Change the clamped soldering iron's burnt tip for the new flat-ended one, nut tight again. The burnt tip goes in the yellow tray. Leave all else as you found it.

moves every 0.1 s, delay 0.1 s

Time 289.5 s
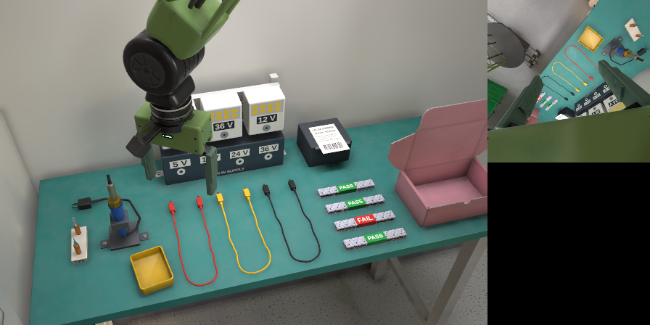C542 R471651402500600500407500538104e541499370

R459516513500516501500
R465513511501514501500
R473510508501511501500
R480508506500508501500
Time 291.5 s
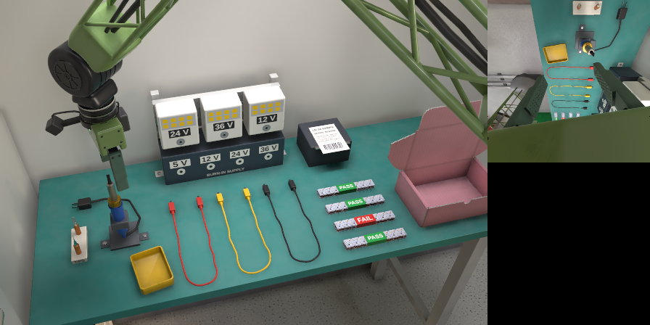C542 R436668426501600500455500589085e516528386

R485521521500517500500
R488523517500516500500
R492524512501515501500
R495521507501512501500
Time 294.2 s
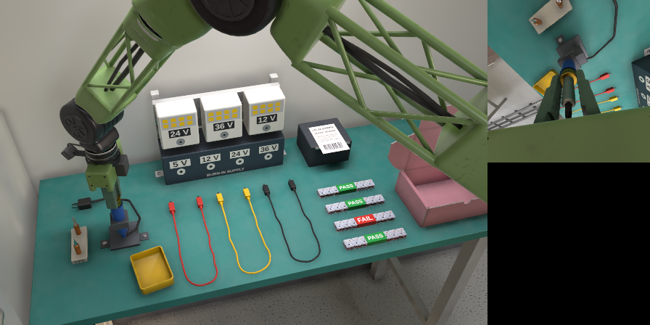C542 R429702436500600500504500600026e502557398

R500500500501465500500
R500500500501461500500
R500500500500460500500
R500500500500459500500
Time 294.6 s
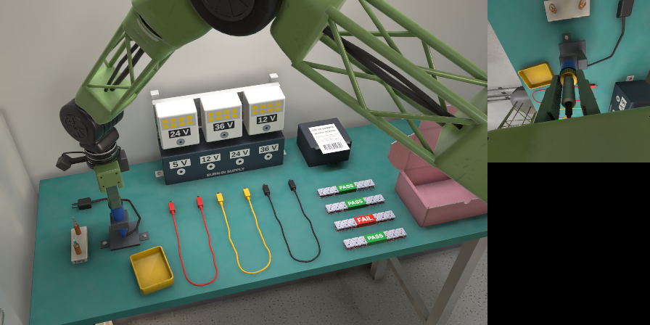C542 R429702436500600500457500590026e502557398

R500500500500459500500
R500500500500460500500
R500500500500460500500
R500500500500460500500
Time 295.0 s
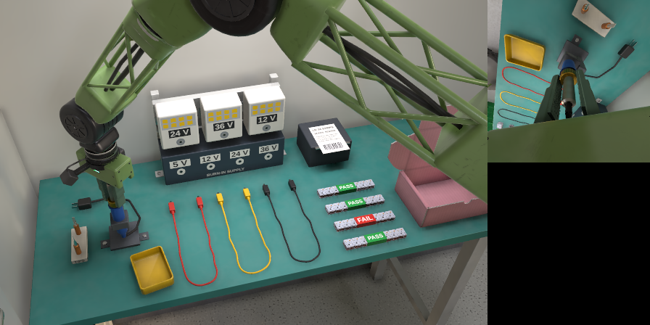C542 R429702436500600500412500548026e502557398

R500500500500460500500
R500500500500460500500
R500500500500460500500
R500500500500459500500
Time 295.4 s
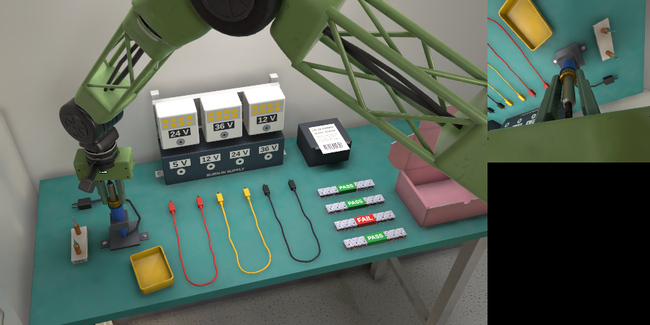C542 R429701436500600500401500488026e502557398

R500500500500459500500
R500500500500460500500
R500500500500460500500
R500500500500460500500
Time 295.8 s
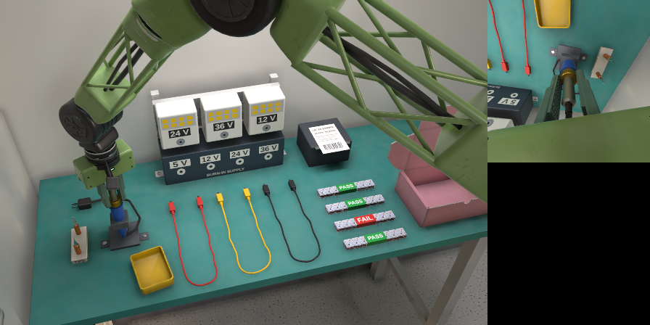C542 R429701436500600500426500432026e502557398

R500500500500460500500
R500500500500460500500
R500500500500459500500
R500500500500459500500
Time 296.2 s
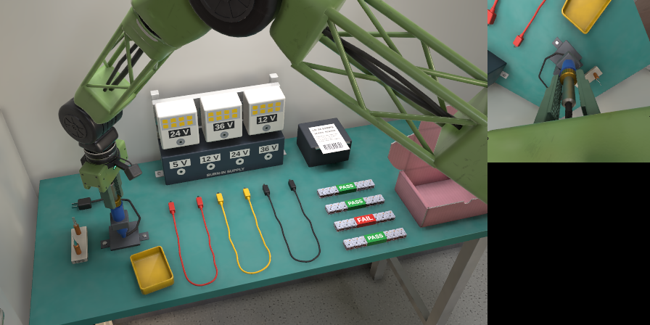C542 R429701436500600500479500402026e502557398

R500500500500460500500
R500500500500460500500
R500500500500460500500
R500500500500460500500
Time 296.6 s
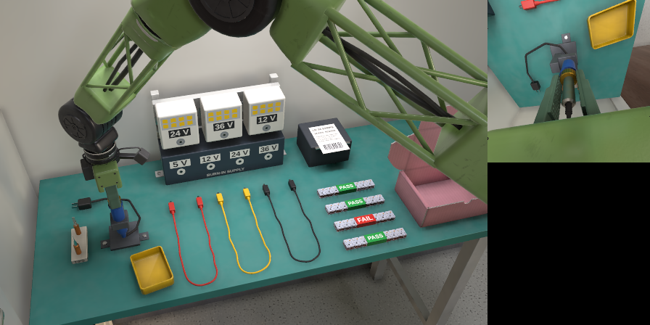C542 R429701436500600500540500409026e502557398

R500500500500460500500
R500500500500460500500
R500500500500459500500
R500500500500462500500
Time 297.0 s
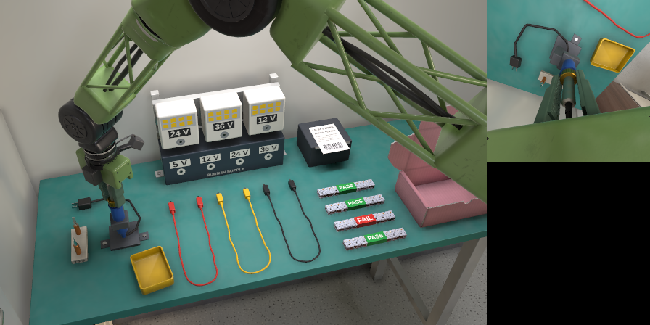C542 R429701436500600500586500449026e502557398

R500500500500466500500
R500500500500473500500
R500500500500483500500
R500500500500498500511
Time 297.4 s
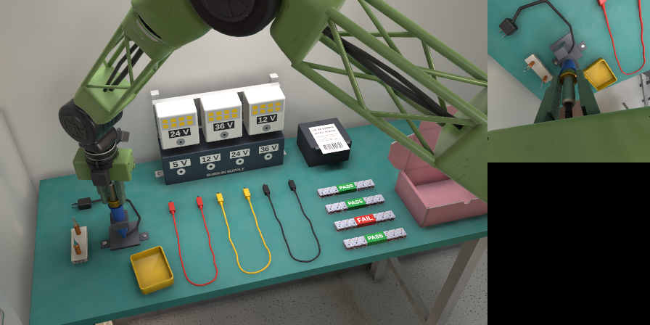C542 R429701436500600500600500498026e502557397

R500500500500516500500
R500500500500530500500
R500500500500537500500
R500500500500539500500
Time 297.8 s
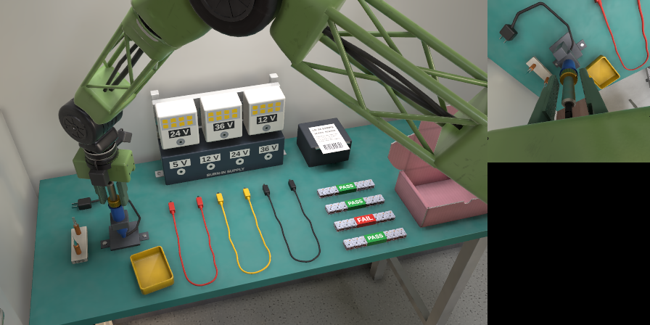C542 R429701436500600500598500479037e502557397

R500500500500540500500
R500500500500540500500
R500500500500540500500
R500500500500540500500
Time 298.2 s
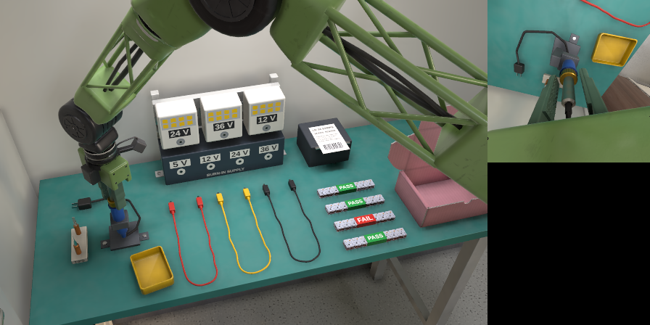C542 R429701436500600500568500427037e502557398

R500500500500540500500
R500500500500540500500
R500500500500540500500
R500500500500540501500
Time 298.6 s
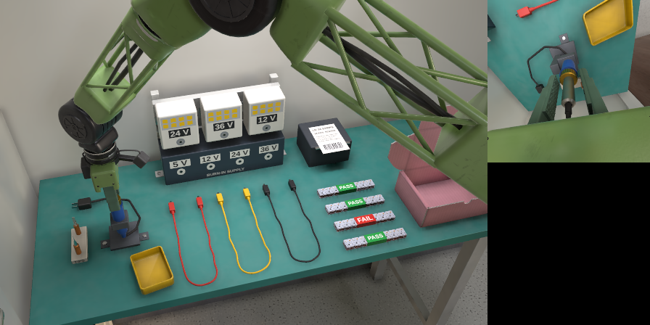C542 R429701436500600500513500401037e502557398

R500500500500540501500
R500500500500540500500
R500501500500539500500
R500500500500539500500
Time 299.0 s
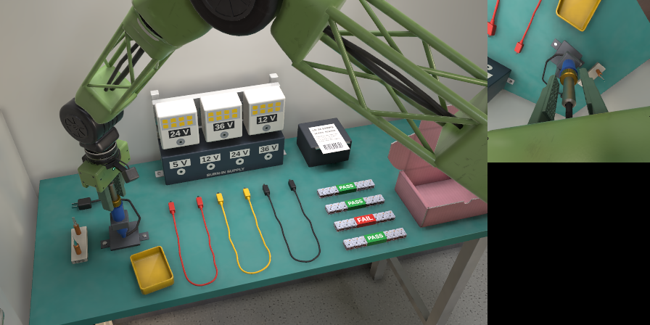C542 R429701436500600500453500412037e502557398

R500499500500540500500
R500500500500540500500
R500501500500540500500
R500500500500540500500
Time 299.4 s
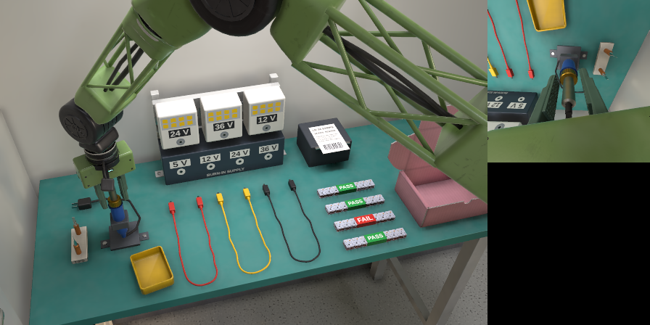C542 R429701436500600500411500455037e502557398

R500500500500540500500
R500500500500540500500
R500500500500540500500
R500500500500540500500
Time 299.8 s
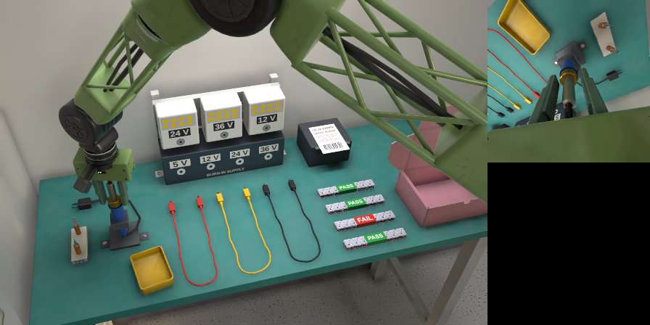C542 R429701436500600500401500515037e502557398

R500500500500540500500
R500500500500540501500
R500500500500540501500
R500500500500540500500
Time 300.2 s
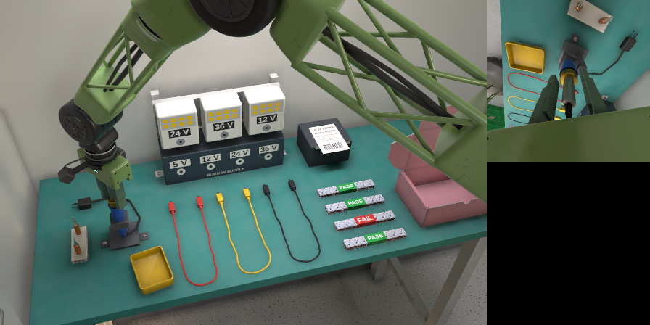C542 R429702436500600500428500569037e502557398

R500500500500539500500
R500500500500539500500
R500500500500537500500
R500500500500532500481
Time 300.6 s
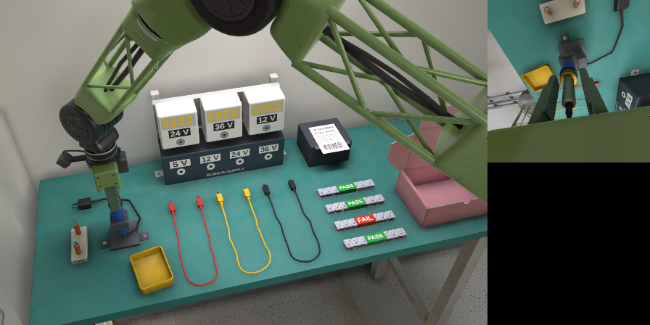C542 R429701436500600500481500598037e502557398

R500500500500523500500
R500500500500514500500
R500500500500507500500
hold
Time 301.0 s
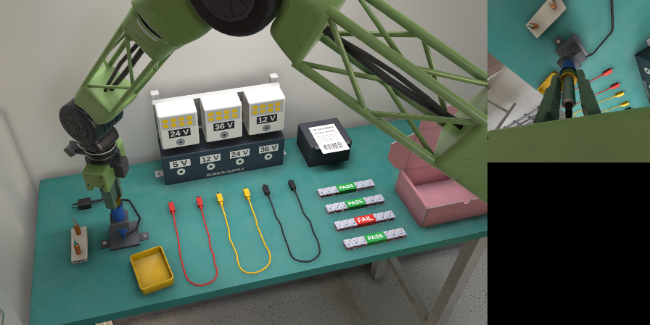C542 R429701436500600500517500598027e502557398

hold
R500500500500486500500
R500500500500473500500
R500500500500466500500
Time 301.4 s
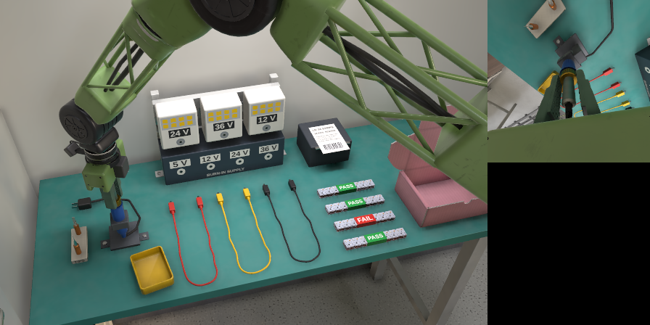C542 R429701436500600500511500599027e502557398

R500500500500462500500
R500500500500460500500
R500500500500460500500
R500500500500460500500
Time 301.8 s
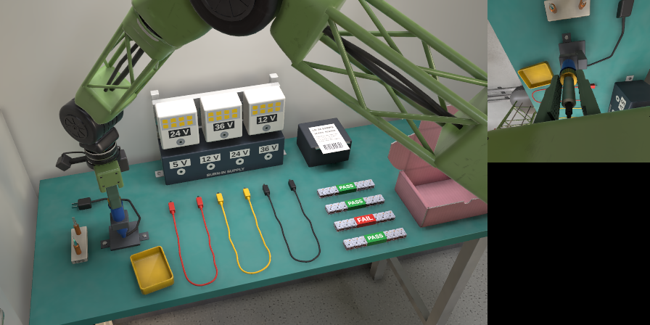C542 R429701436500600500456500590027e502557398

R500500500500460500500
R500500500500460500500
R500500500500460500500
R500500500500460500500
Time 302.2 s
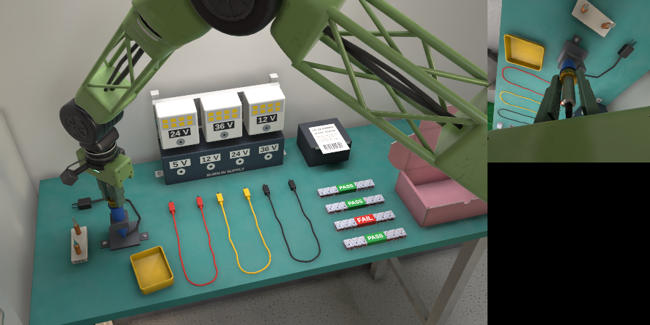C542 R429701436500600500412500548027e502557398

R500500500500460500500
R500500500500460500500
R500500500500460500500
R500500500500460500500
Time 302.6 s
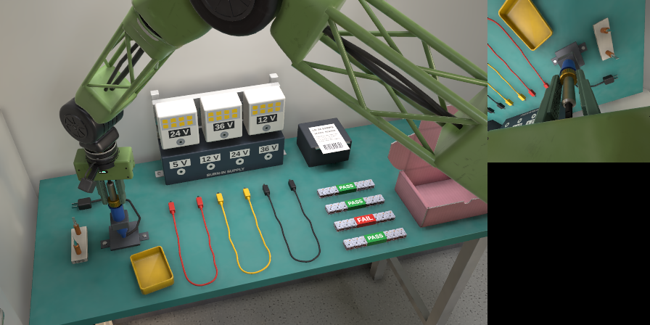C542 R429701436500600500401500488027e502557398

R500500500500460500500
R500500500500460500500
R500500500500460500500
R500500500500460500500
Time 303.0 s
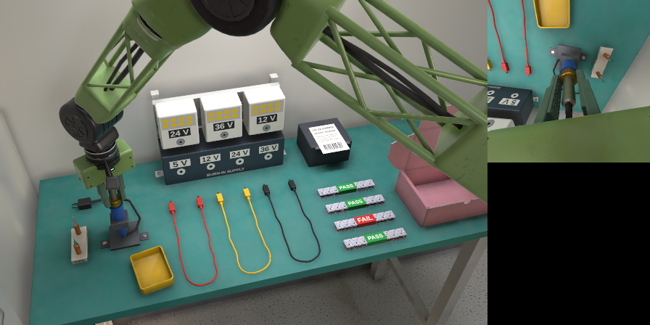C542 R429701436500600500426500433027e502557398

R500500500500460500500
R500500500500460500500
R500500500500460500500
R500500500500460500500
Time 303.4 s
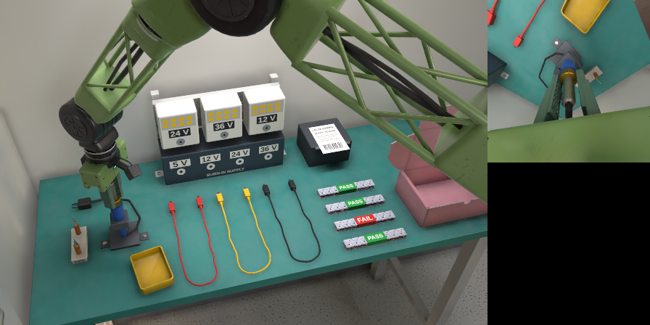C542 R429701436500600500478500402027e502557398

R500500500500460500500
R500500500500460500500
R500500500500460500500
R500500500500460500500
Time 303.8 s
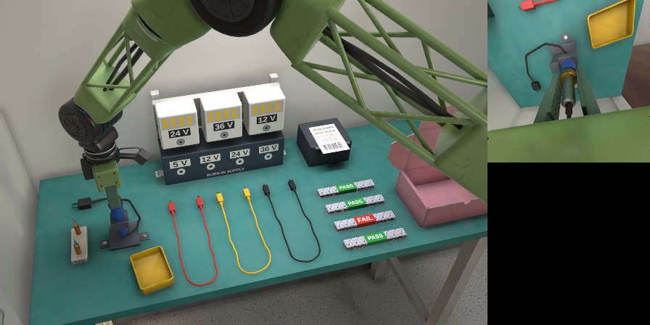C542 R429701436500600500539500408027e502557398

R500500500500460500500
R500500500500460500500
R500500500500460500500
R500500500500462500500
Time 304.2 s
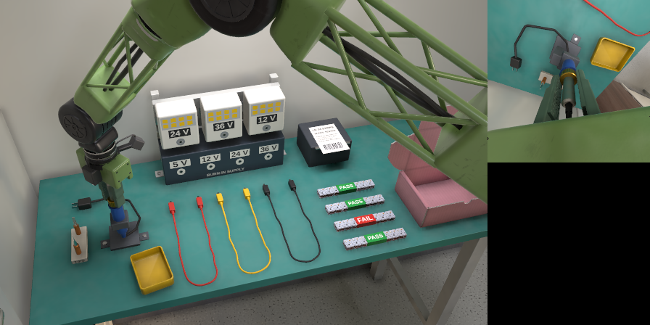C542 R429701436500600500585500447027e502557398

R500500500500466500500
R500500500500472500500
R500500500500481500500
R500500500500496500510
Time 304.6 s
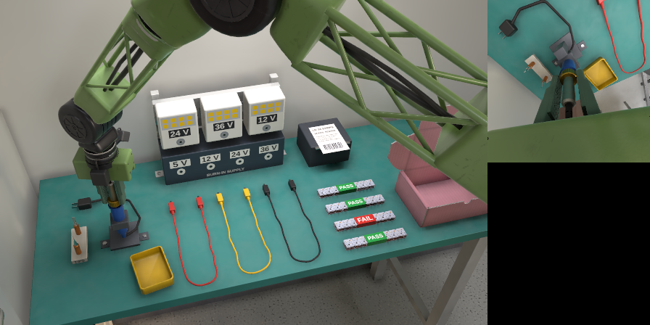C542 R429701436500600500600500497027e502557398

R500500500500514500500
R500500500500528500500
R500500500500536500500
R500500500500540500500
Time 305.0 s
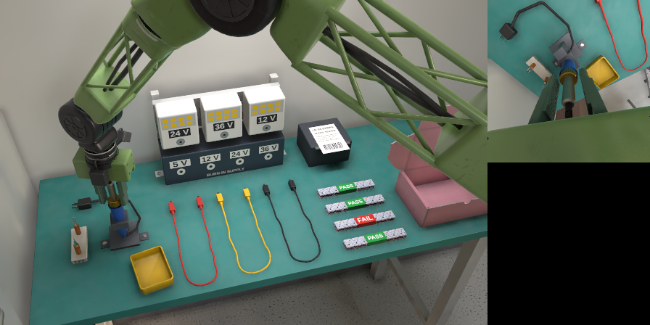C542 R429701436500600500598500481037e502557398

R500500500500540500500
R500500500500540500500
R500500500500540500500
R500500500500540500500
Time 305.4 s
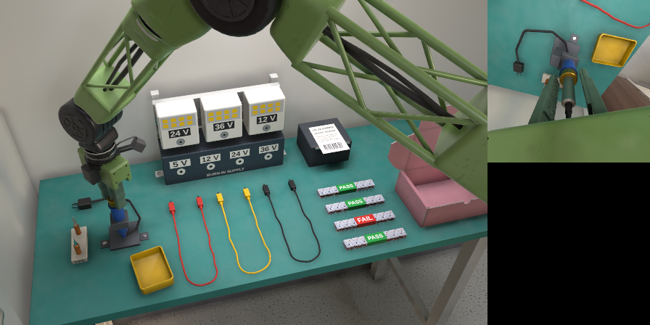C542 R429701436500600500569500428037e502557398

R500500500500540500500
R500500500500540500500
R500500500500540500500
R500500500500540500500
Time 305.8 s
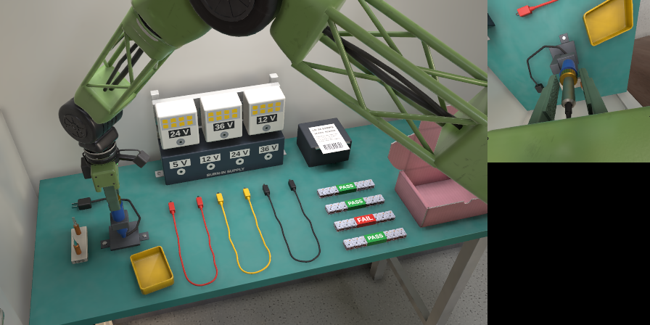C542 R429701436500600500514500401037e502557398

R500500500500540500500
R500500500500539500500
R500500500500539500500
R500500500500540500500
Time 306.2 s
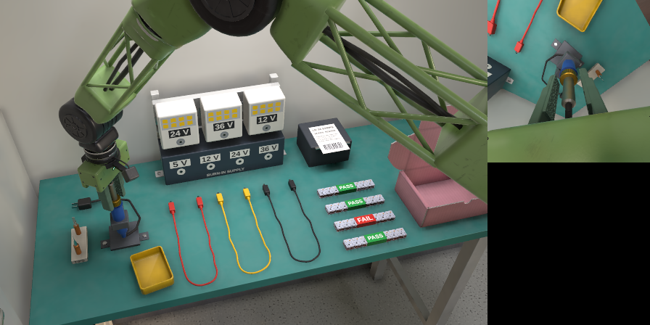C542 R429701436500600500455500411037e502557398

R500500500500540500500
R500500500500540500500
R500500500500540500500
R500500500500540500500
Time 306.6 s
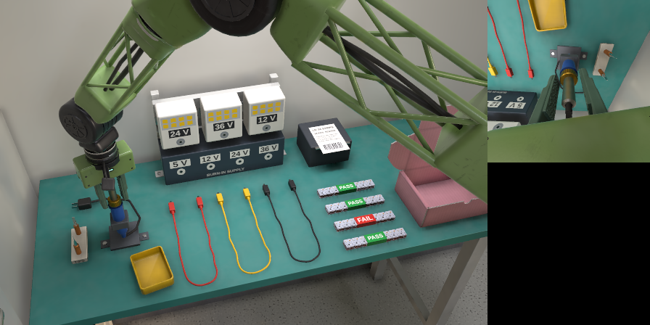C542 R429701436500600500412500453037e502557398

R500500500500540500500
R500500500500540500500
R500500500500540500500
R500500500500540500500
